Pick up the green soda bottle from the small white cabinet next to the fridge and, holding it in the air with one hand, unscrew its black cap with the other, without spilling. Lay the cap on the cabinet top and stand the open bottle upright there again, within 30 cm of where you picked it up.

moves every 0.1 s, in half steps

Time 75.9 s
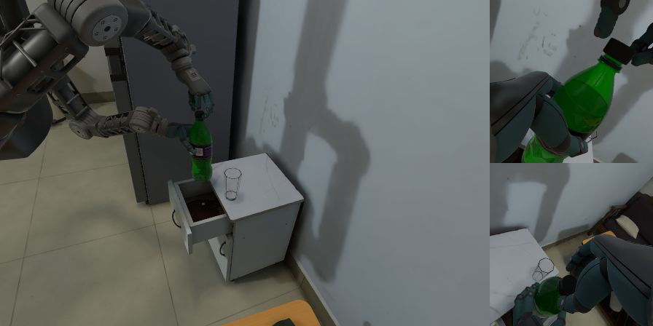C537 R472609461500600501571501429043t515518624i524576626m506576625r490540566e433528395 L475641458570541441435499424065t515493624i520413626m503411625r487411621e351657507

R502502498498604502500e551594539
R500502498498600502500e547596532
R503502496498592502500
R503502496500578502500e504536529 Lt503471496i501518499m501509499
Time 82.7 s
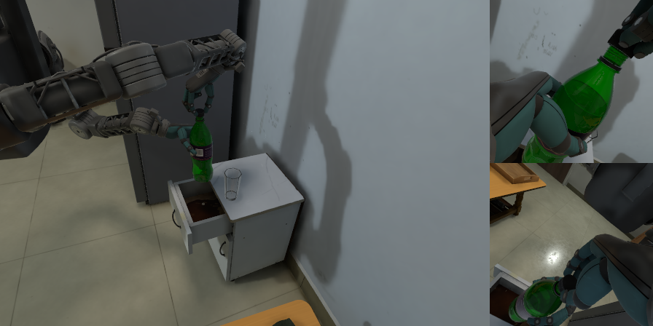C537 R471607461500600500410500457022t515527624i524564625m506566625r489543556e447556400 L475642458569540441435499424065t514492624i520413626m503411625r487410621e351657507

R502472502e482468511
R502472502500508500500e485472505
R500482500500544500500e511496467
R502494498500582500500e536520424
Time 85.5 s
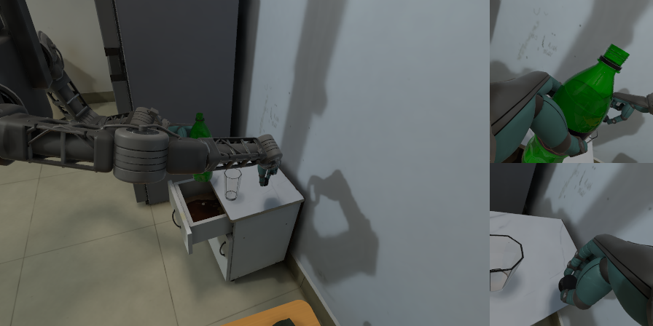C537 R530662439500600500539500592022t515528624i523564625m507566625r489543556e455584364 L475642458569541441435499424065t515492624i520413626m503411625r487411621e351657507

R502598500500516500500
R502592500
R502574500
R502554500
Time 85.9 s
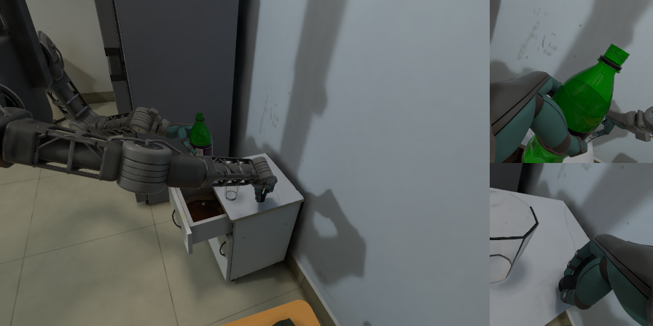C537 R529681439499600500546500589022t515528624i523564625m507566625r489543556e454596369 L475642458569541441435499424065t515492624i520413626m503411625r487411621e351657507

R504534499
R502522498
R502514500 L502496500
R502510502
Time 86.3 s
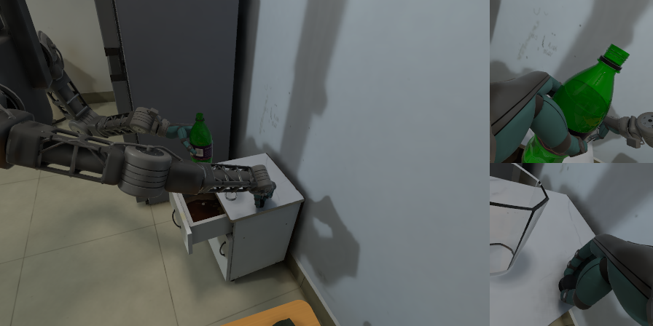C537 R529686439499600500546500589022t515528624i523564625m507566625r489543556e453601372 L475642458569541441435499424065t515492624i520413626m503411625r487411621e351657507

hold
hold
hold
R498506498
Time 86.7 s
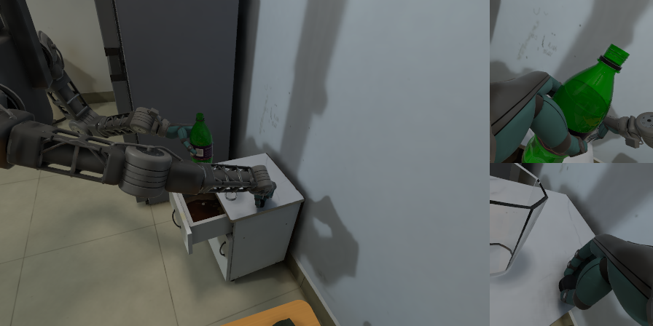C537 R530687439500600500546500589022t515527624i523563625m507565624r489543556e452601372 L475642458569541441435499424065t515492624i520413626m503411625r487411621e351657507

hold
R498504498498500500500
L498496500
hold
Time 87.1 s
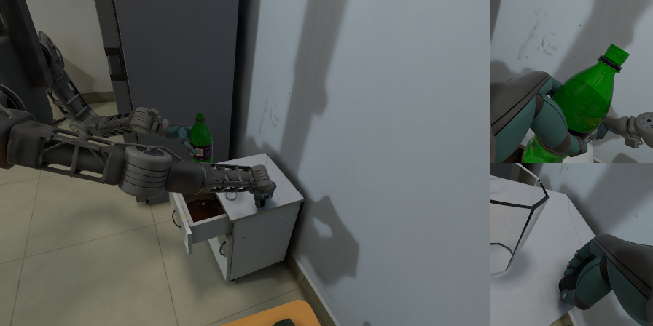C537 R530687439500600500546500589022t515527624i523563625m507565624r489543556e452601372 L475642458570541441435499424065t515492624i520413626m503411625r487411621e351657507

hold
L500496502
Rt503526491i498487496m499489496
Rt501509498i500496499m500496499
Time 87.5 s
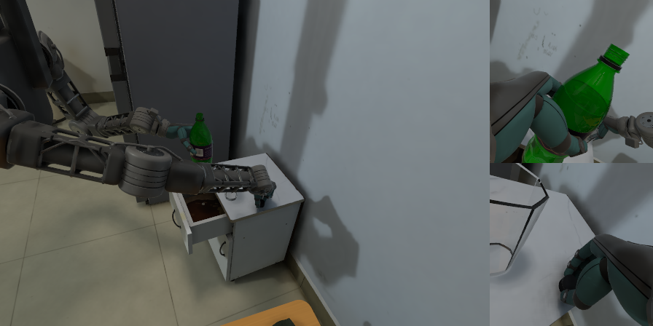C537 R530687439500600500546500589022t514527624i523563625m506565624r489543556e452601372 L475642458569541441435499424065t515492624i520413626m503411625r487411621e351657507

Rt500499500i500501500m500501500
R498502498t500497500i500503500m501503500
Rt500496500i499505500m500505500
R500500498t500489500i500513500m500513500r500498504
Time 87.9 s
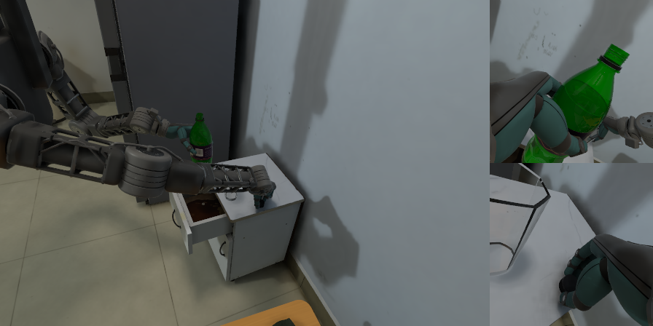C537 R529687439500600500546500589029t514523624i523566625m507568624r489543556e452601372 L475642458569541441435499424065t515492624i520413626m503411625r487411621e351657507

Rt501491500m500511501r500499505
Rm500505501r501499505
R502494500t500499500i500502500r501499506
R502480500t500501500
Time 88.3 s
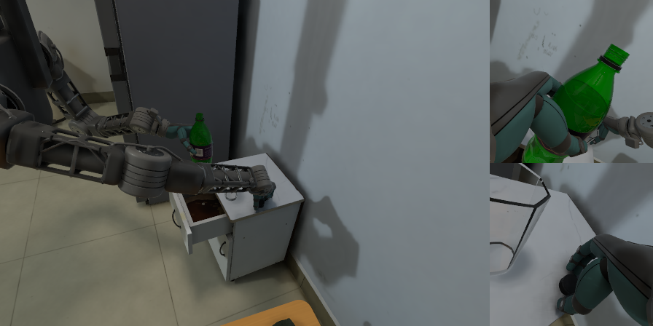C537 R529687439500600500546500589048t515515624i524578625m507578626r490541562e453601372 L475642458569541441435499424065t515492624i520413626m503411625r487411621e351657507

R502466500r500499504
R502448502e508454479
R502430500e513446476
R504412501502500500500e508440469
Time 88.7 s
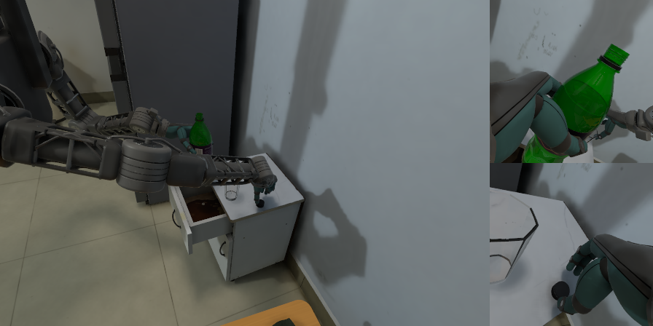C537 R529676439500600500546500589046t515516624i524578625m507577626r490540566e454592367 L475642458569540441435499424065t515492624i520413626m503411625r487411621e350657507

R500404498e503434464
R492400488e502430458
R485402473e495428446
R477412454e488436430
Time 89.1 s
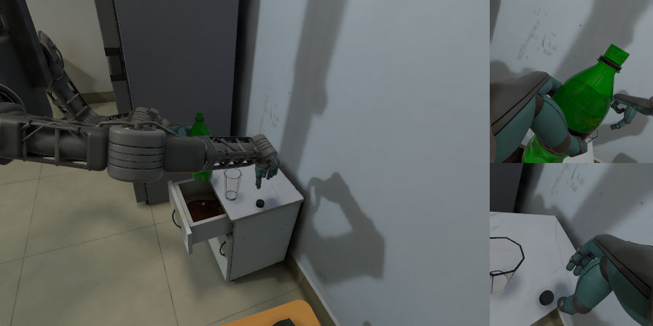C537 R528656436500600500546500589046t515516624i524578625m507577626r490540566e455577358 L475642458569541441435499424065t515492624i520413626m503411625r487411621e350657507

R469426441e477442420
R464444434e473452421
R466456436
R472468447
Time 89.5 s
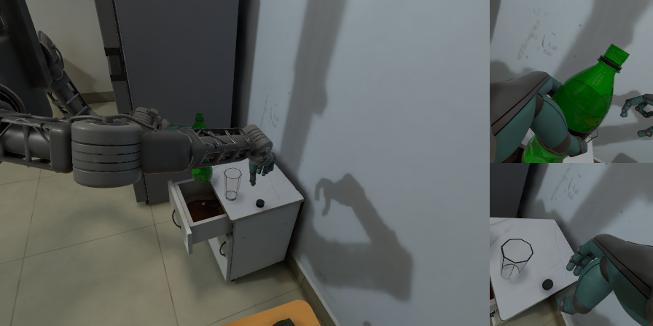C537 R521643423501600500546500589046t515516624i524578625m507577626r490540566e449567341 L475642457569540440435499424065t515492624i520413626m503411625r487411621e350657507

R479476461
R490488480
R497496493
hold
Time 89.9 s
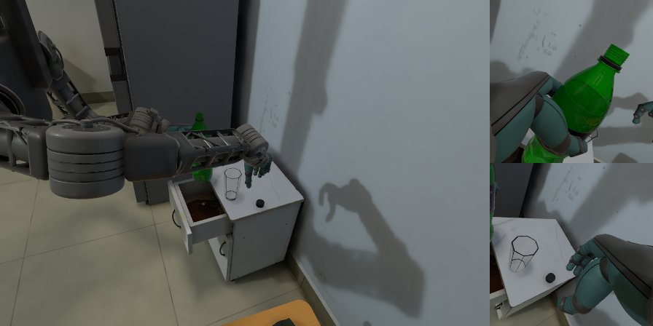C537 R518640417500600500546500589046t515516624i524578625m507577626r490540566e446565335 L475642458569541441435499424065t515492624i520413626m503411625r487411621e350657507

hold
hold
L500496502 B500500499
L498496508500498500500 B500500497
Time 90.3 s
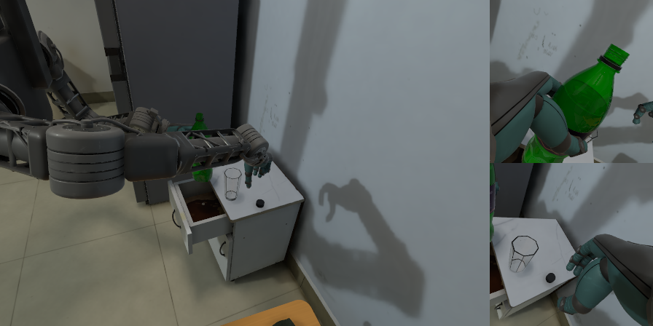C537 R518640417500600500546500589046t515516624i524578625m507577626r490540566e446565335 L475642458569541441435499424065t515492624i520413626m503411625r487411621e350657507

L498496512 B500500494
L497496516500496500500 B500500491
L496496520500496500500 B500500489
L495496524500494500500 B500500487
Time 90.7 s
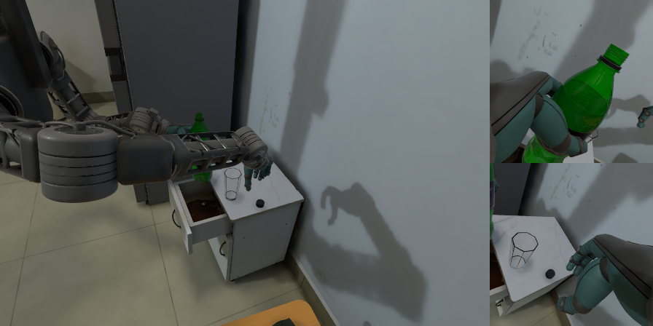C537 R518640413500600500548500588046t515516624i524578625m507577626r490540566e444565333 L475642458569541441435499424065t515492624i520413626m503411625r487411621e351657507

L494494527500494500500 B500500485
L494496531500494500500e487498514 B500500484
L493496533500492500500e487498516 B500500482
L491496535500492500500 B500500480
